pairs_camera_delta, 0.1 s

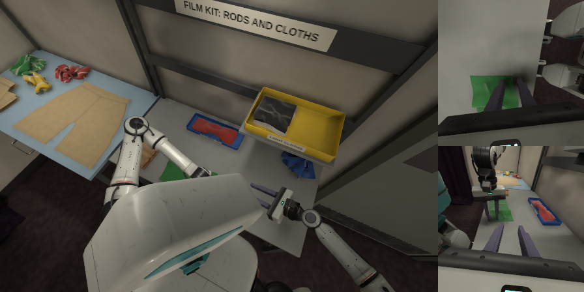R 135 191 852, -73 -25 64, 59 -70 40, 40. L -64 230 972, 2 44 90, -23 88 -42, 34. Base. Camera 973, -1 -49 -87

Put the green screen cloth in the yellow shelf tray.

R: position x=+0 y=+0 z=+0 | L: position x=+0 y=-1 z=+2 rotation rx=+0.5 ry=-0.2 rz=-0.5 grip=-9 | base forward=+0 left=+0 turn_left=+0.0
